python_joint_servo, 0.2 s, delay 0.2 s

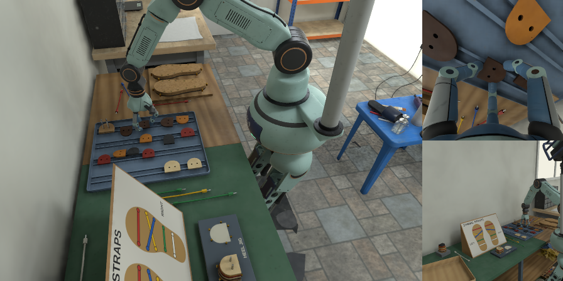R joints 17 49 94 3 31 -18, 505 -158 21, 0 0 -100, 100 -2 0, 43, tips 0 -28 147, 26 15 146, -26 15 146. Torso joints 311. Base. Camera 460 800 797, -18 -70 -69, -97 24 0
arm.servo_j([0.294, 0.863, 1.644, 0.048, 0.547, -0.315])
arm.gripper.move(0.043)
arm.move_thumb(0.000, -0.028, 0.147)
arm.move_index(0.026, 0.015, 0.146)
arm.move_middle(-0.026, 0.015, 0.146)
torso.move(0.311)
base.move(0.000, 0.000, 0.000)

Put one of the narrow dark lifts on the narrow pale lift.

arm.servo_j([0.295, 0.844, 1.650, 0.047, 0.559, -0.314])
arm.gripper.move(0.027)
arm.move_thumb(0.000, -0.008, 0.138)
arm.move_index(0.002, 0.001, 0.134)
arm.move_middle(-0.002, 0.001, 0.134)
